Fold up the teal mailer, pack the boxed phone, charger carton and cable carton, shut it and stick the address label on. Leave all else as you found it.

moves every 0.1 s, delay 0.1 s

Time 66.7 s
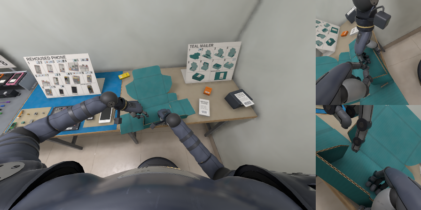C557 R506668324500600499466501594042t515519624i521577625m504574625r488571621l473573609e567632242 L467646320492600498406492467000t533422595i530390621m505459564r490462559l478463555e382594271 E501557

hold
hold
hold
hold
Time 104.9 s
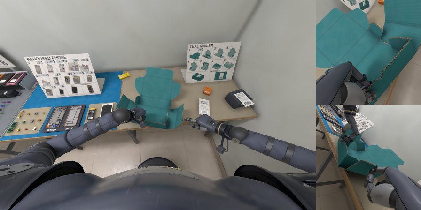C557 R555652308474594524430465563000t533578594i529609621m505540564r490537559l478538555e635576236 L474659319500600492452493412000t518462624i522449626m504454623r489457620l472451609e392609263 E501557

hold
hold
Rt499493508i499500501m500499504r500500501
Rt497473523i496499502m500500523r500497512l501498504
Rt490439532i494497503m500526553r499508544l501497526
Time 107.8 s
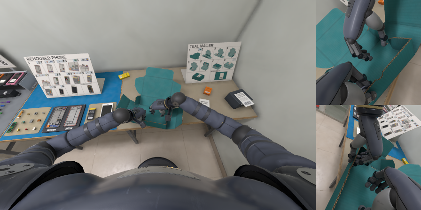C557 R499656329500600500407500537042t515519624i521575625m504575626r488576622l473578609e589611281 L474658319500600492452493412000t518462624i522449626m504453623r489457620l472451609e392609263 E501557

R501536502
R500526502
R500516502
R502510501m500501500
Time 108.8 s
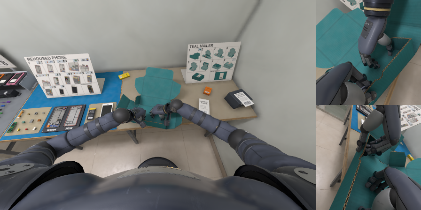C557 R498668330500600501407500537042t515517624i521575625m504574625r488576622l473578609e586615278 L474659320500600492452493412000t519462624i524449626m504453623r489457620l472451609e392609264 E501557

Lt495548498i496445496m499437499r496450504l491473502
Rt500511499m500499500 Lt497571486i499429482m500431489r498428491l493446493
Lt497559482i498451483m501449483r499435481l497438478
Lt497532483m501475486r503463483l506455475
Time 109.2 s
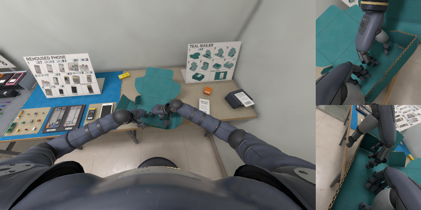C557 R498668329500600500407499537030t516526623i521571624m504572624r488576622l473578609e586615277 L473661319499600491452492412091t516504624i523398623m503397624r484409624l463423612e392610262 E501557

Lt499511491i499491493m500491494l505479483
Li499493494m500495496r502494495l504492492
Rt500502500 Lt501502498i500493494l502496496
Rt500498501i500500501m500502501 L500495501i501494495l501496495
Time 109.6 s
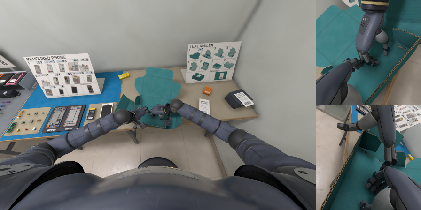C557 R498668329499600501407499537027t516529623i521571624m504571624r488576622l473578609e587615277 L473661319499600491452492412096t514535607i521374610m504373611r487373607l469380590e392610262 E501557

Rt500496501i500501501m500503501 L500481502500500500500m500499499l500496495
Rt499495501 L499472506500497500500l499497496
Rt499494501i500503501 L497477515500491501500i500502502
L497485523500487501500
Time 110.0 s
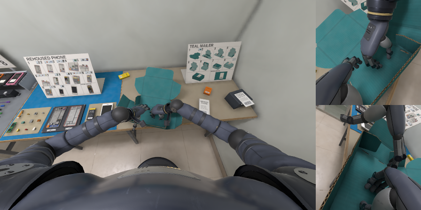C557 R498668329499600501407499537028t516528623i521570624m504572625r488576622l473578609e587615277 L473654320499600492454492411096t515536606i521367604m504370608r487369604l470376584e391609264 E501557

Rt499493502m500502501 L497490527500484501500
Ri500504501 L498492529501483501500i500501501
L499494528501483501500
Rt499492501 L499496528500483501500
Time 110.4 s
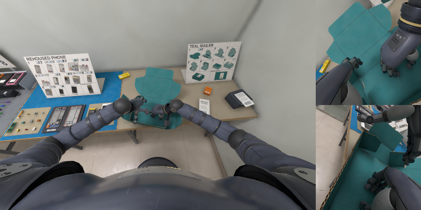C557 R498668329499600501407499537029t516528623i521570625m504572625r488576622l473578609e587615277 L472649329500600492473492404096t515536606i521370606m504370608r487369604l469375583e397611269 E501557

Rm500502500 L499498527500483501500
L498500526501483501500
Ri500505501 L496503524501483501500
L495504519501486501500
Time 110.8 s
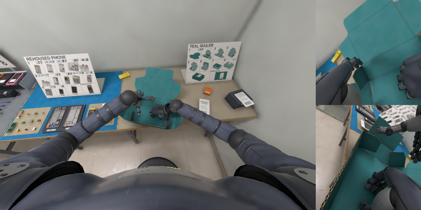C557 R498668329499600501407499537029t516527623i521569625m504573625r488576622l473578609e586615277 L471647342501600492502492400096t515536606i521370607m504370608r487369604l469375583e406614275 E501557

L497503510
hold
L500501500500500500500
Le498498502
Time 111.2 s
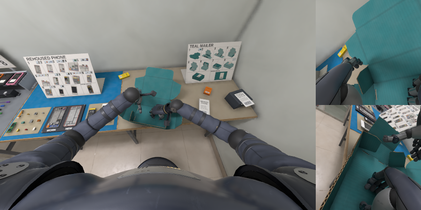C557 R498668329499600501407499537030t516527623i521569625m504574625r488576622l473578609e586615277 L470648347501600493515493401096t515536606i521370607m504370608r487369604l469375583e410615277 E501557

hold
hold
L499511502
L497519501
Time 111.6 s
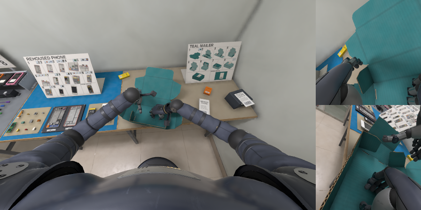C557 R498668329499600501407499537030t516527623i521569625m504574625r488576622l473578609e587615277 L470648346501600493515493401096t515536606i521370607m504370608r487369604l469375583e410614277 E501557

L497515495
L498505489
L498501484
L498500483
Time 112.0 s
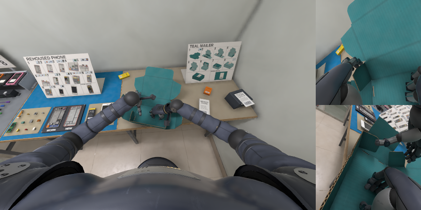C557 R498668329499600501407499537030t516527623i521569625m504574625r488576622l473578609e587615277 L469653344501600494514494401096t515536606i521370607m504368607r487369604l469375583e408615274 E501557

L499501483m500502502
L499502482m500503502
L499504483
L499505484m499504502
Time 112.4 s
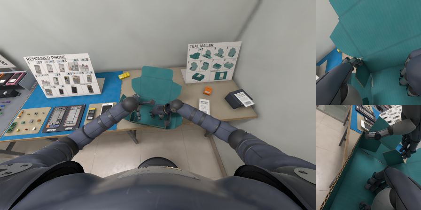C557 R498668329499600501407499537030t516527623i521570625m504574625r488576622l473578609e587615277 L468652336501600494515494401096t515536606i521370607m504368607r487369604l469375583e405616269 E501557

L499504490m499504503
hold
Lm500503502
hold
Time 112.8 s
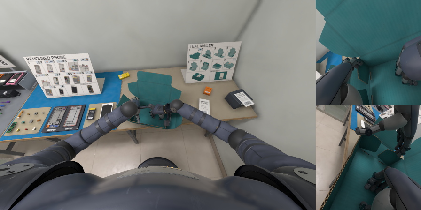C557 R498668329499600501407499537030t516527623i521570625m504574625r488576622l473578609e587615277 L468653331501600494515494401096t515536606i521370607m503370608r487369604l469375583e404617266 E501557

L500503501
L500505499500500500500
L500508496501500500500m501502501
L500508495502500500500
L500507495502500500500t500499500i500501500m501501501r500501501l500501501
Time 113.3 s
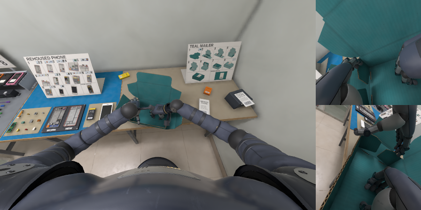C557 R498668329499600501407499537030t516527623i521570625m504574625r488576622l473578609e587615277 L468654331501600497515496401096t515536606i521370607m503370608r487369604l469375583e403617265 E501557

L500506498502500500500t500497502i500502501
L500505500502500501500t500494504i500504502m500503501r500502502l501501502
L500505501502500501500t500491506i500505503m500504502
L500505502503500500500t500494505r500502502l501502502
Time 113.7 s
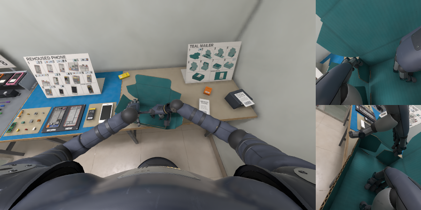C557 R498668329499600501407499537030t516527623i521570625m504574625r488576622l473578609e587615277 L468656329500600502515502401096t515534608i521372608m504369608r487371606l469376584e403618262 E501557

L500505502503500500500t500494504i500503502r500504504l501503504
L500505502503500500500t500499501i500499500m500502501
L499505503504500501500t501500500i500497499m500501501
L499506503504500501500t501500500
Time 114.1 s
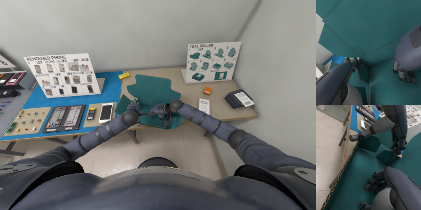C557 R498668329499600501407498537030t516527623i521570625m504574625r488576622l473578609e587615277 L468657330499600507515507401096t514531610i521376610m504371609r487374609l471379588e402618260 E501557

L500506503504500501500
L500506502505500501500
L499505502
L499505502
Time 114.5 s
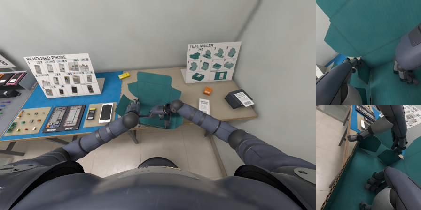C557 R498668329499600501407498537030t516527623i521570625m504574625r488576622l473578609e587615277 L468657330499599511514512402096t514535607i521373609m504371609r487375610l471379589e402618259 E501557

hold
hold
L499505503
hold
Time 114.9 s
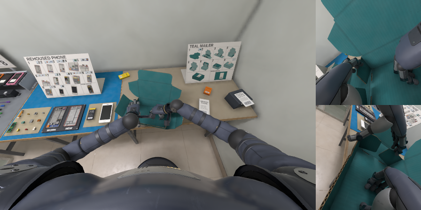C557 R498668329499600501407499537032t515526623i521570625m504574625r488576622l473578609e586615277 L468657330498599513514513402096t514535607i521373609m504371609r487375610l471379589e402618259 E501557

hold
hold
L499506503503499501500
L499506503504499501500
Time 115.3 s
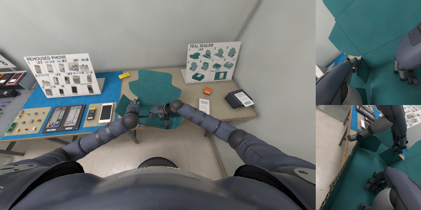C557 R498668329499600501407499537034t514524623i521570625m504575625r488576622l473578609e586615277 L468657330498599513514513402096t514535607i521373609m504371609r487375610l471379589e402618259 E501557

L499507502505500501500
L499507503505500501500
L499507503505499501500
R500502503500500500500 L500502503500500500500
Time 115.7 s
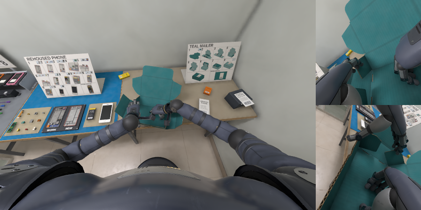C557 R498668330499600501407499537035t514523623i521571625m504575625r488576622l473578609e586615278 L468656330498599516514517402096t513536607i521373609m504372609r487375610l471379589e402619258 E501557

L500502503
R500502502 Lt502495504i500501501m500501501r500501500l500501501
Lr500501501
Lt501496503
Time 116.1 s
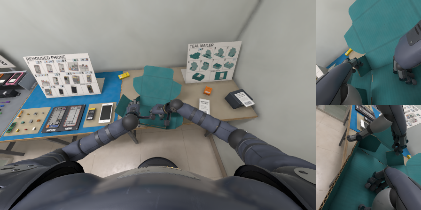C557 R498668329499600501407499537038t516521624i521573625m504575625r488576622l473578609e586614277 L468656329498599515514515402096t514534608i521373609m504372610r487375610l471380589e402618257 E501557

Li500501500
hold
hold
hold
L499507502503499501500
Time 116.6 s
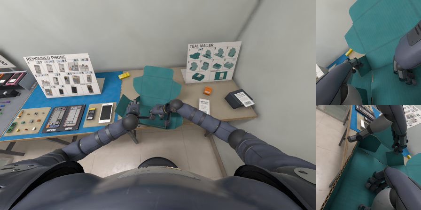C557 R498668329499600501407499537038t515521624i521573625m504575625r488576622l473578609e586615277 L468656330498599516514516402096t514533609i521375610m504373610r487376611l471380590e402619257 E501557

L499511503506499501500
L499512503506499501500
hold
hold
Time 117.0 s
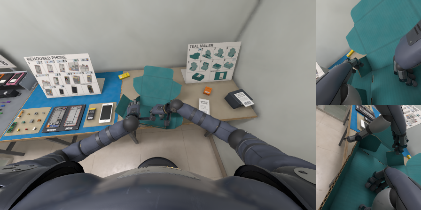C557 R498668330499600502407499537038t515521624i521574625m504575625r488576622l473578609e586615278 L468656330498598519514519403096t512535608i521375610m504373610r487376611l471380590e402619257 E501557

hold
hold
L498510505
L498508505
L498507505
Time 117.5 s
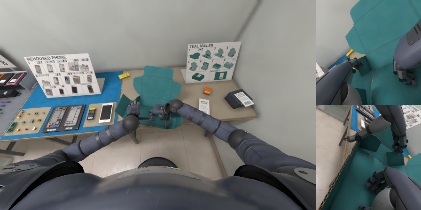C557 R498668330499600501407499537039t515521624i521574625m504575625r488576622l473578609e586615277 L468656330498598518514518403096t512535608i521375610m504373610r487376611l471380590e402619257 E501557

L498506504
L498505503
L499505503
L499505503
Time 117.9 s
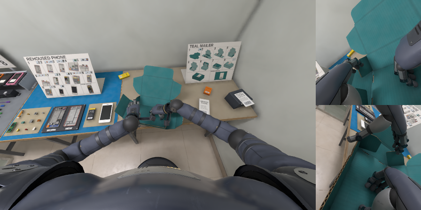C557 R498668329499600501407499537039t515521624i521574625m504575625r488576622l473578609e586615277 L468656330497598519514519403096t513535608i521375610m504373610r487376611l471380590e402619257 E501557

L499505503
hold
L499505503
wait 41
L500492501495503500500
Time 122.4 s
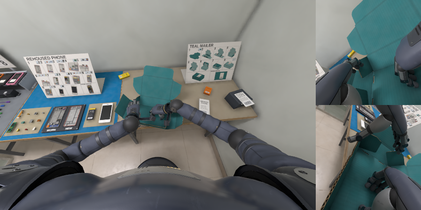C557 R498668329499600501407499537039t515521624i521574625m504575625r488576622l473578609e586615277 L468656330497598520514520403096t513535608i521375610m504373610r487376611l471380590e402619257 E501557

L499484504490506499500
L496482517489508499500t501496503i500501502m500501501r500500499
L493484528488510500500t500497502
L493487532489511500500t500502500i500500501m500502503
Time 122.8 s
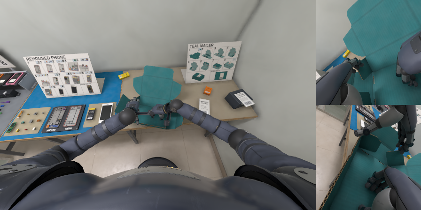C557 R498668329499600501407499537039t516520624i521574625m504575625r488576622l473578609e586615277 L467650332499600507507507401096t515530611i521375610m504373611r487376611l471380590e400616262 E501557

L493492529491509500500t500501500m500500501
L495503517495505500500t500495503i500503502m500502501
L498513503t501500500i500502501
L500512491t500496502i500504502m500503501
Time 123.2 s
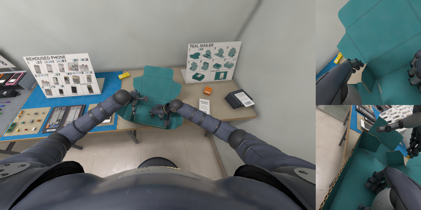C557 R498668329499600501407499537039t516520624i521574625m504575625r488576622l473578609e586615276 L464647342499600494495494400096t515530612i521375611m504374612r487376610l471380590e400611272 E501557

L499506485t500503498i501500500m500499500
L499503483t500498501i500502501m500501500e491499490
L499504482t500498502m500502501
L499506483t500496503i500502502
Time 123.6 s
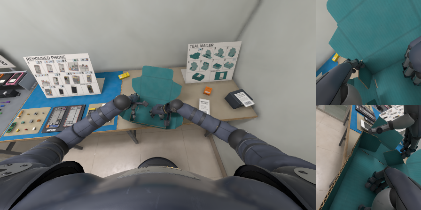C557 R498668329499600501407499537039t516520624i521574625m504575625r488576622l473578609e586615277 L464651337499600495494495400096t515528613i521378613m504374612r487376610l471380590e398611268 E501557

L499507484500500500500t500496502i500502501
L500509487501500499500t500496502i500503501m500504502
L499510490502500500500t500505497i500497499m501502503
L499507494t500507496i500496498
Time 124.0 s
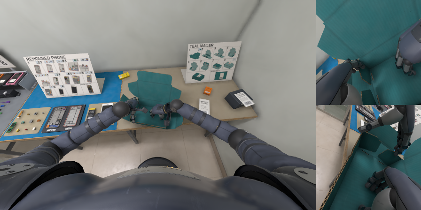C557 R498668329499600501407499537039t515520624i521574625m504575625r488576622l473578609e586615277 L464653331499600496494496400096t515524616i521381615m503375612r487376610l471380590e395612263 E501557

Lm501502502
Li500499499m501503502
hold
hold
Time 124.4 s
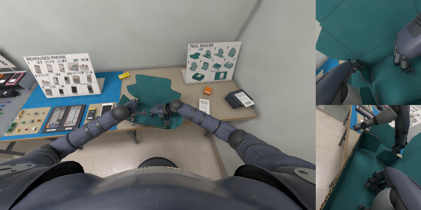C557 R498668329499600501407499537039t515520624i521574625m504575625r488576622l473578609e586615277 L463654329499600499494499400096t515529613i521378613m504375613r487376610l471380590e394612261 E501557

hold
L501506500501500499500m500503502
L502508499504499499500
L502509499504497500500
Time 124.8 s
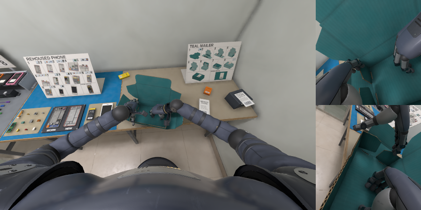C557 R498668329499600501407499537039t515520624i521574625m504575625r488576622l473578609e586615277 L464654329500600501494501400096t515530612i521377613m504376614r487376610l471380590e394612260 E501557

L504508500503495500500
L505506501501493500500
L506505502500491500500
L507505503500490500500
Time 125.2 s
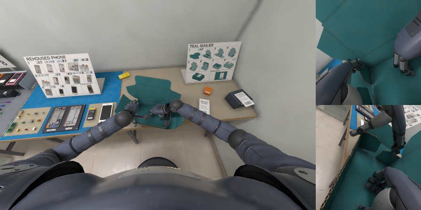C557 R498668329499600501407499537039t515520624i521574625m504575625r488576622l473578609e586615277 L465656329500600508502508400096t515530612i521377613m504376614r487376610l471380590e397616257 E501557

L507505503499490500500
L506506503499491500500m501503502
L506506503500491500500m501503502
L506507503501491500500t501499501
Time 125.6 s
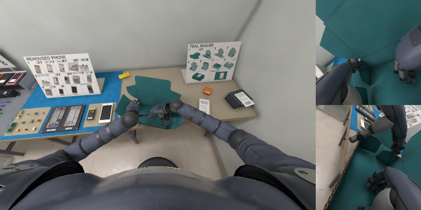C557 R498668329499600501407499537039t515520624i521574625m504575625r488576622l473578609e586615277 L468657330498599511516511402096t514531612i521377613m504376614r487376610l471380590e404620257 E501557

L506507503500492500500m501503502
L504506502499495500500
Lt502499501
hold
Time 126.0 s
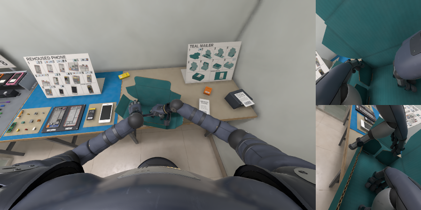C557 R498668329499600501407499537039t515520624i521574625m504575625r488576622l473578609e586615277 L470657331497599514526514405096t514530613i521377613m504376614r487376610l471380590e410623257 E501557

hold
R507488499
R512473498
R514463498t500499501 Lt501499500
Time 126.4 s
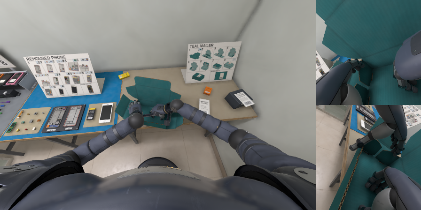C557 R499666329499600501407499537040t515520624i521574626m504575625r488576622l473578609e588614277 L470657331497599514527514405096t515530613i521377613m504376614r487376610l471380590e410623257 E501557

R517462497500501501500t500495501i500504500m500504501r500503500l500503500 Lm502504502
R525465495501502503500t500491500i500508500m500508500r500508500l500506500 Lt501499500
R534468492502503506500r500507500
R539469489504505509500l500505500 L500504501498500500500
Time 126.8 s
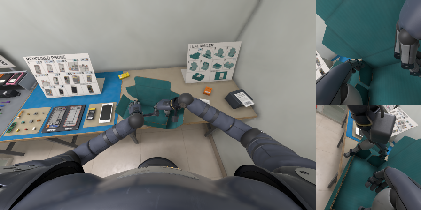C557 R508650327497600503408496538048t515515625i521578626m504578625r488579622l473581609e598609275 L470657331497599514527514405096t516530612i521377613m504376614r487376610l471380590e410623257 E501557

R539469487505506511500i500502500 Lt499499501m500502501r500505504l501504504
R539471484506506511500l500501500 Lt499496503i500502501
R540475481506506512500
R542484479506506512500 Lt500496502r500502502l500502502
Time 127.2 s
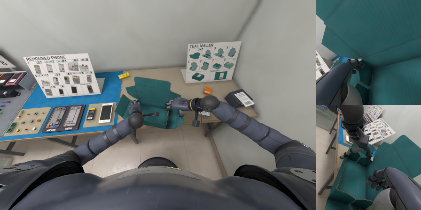C557 R522637322484598510412482544057t515511624i521583626m504583625r488583622l472586609e618599260 L469657331496599514527514405096t515530613i521377613m504376614r487378612l471382592e410623257 E501557

R542494479505506512500 Li500501501
R533505484504504509500 Li500501501m500503502r500501501
R524514490502502505500 Lt500498501i500502501m500504502r500502501l500501501
R519518492501502503500 Lt500499501i500501501m500504503l500502501
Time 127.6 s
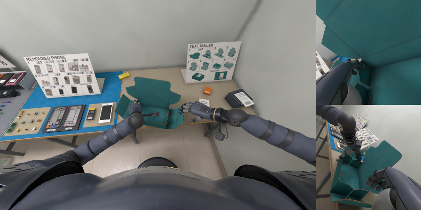C557 R540632313468592521422462549057t515511624i521583626m504583625r488583622l472585609e633578242 L469658331496599514527514405096t515525615i521380614m504376613r487382615l472385594e410623257 E501557

R518520493501502502500e502496485 Lt500501500r500502501
R518529493501501502500 Ll500501501
R514536493501501502500 L500504500r500502501
R501534498 Lm500504503l500501501
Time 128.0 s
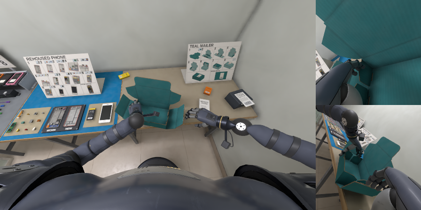C557 R547639309465591523424458550057t515511624i521583626m504583625r488583622l472585609e634576235 L470657331496599514527514405096t515526615i521380615m504376614r488383616l472387596e410623257 E501557

R488526502
R488514504
hold
hold
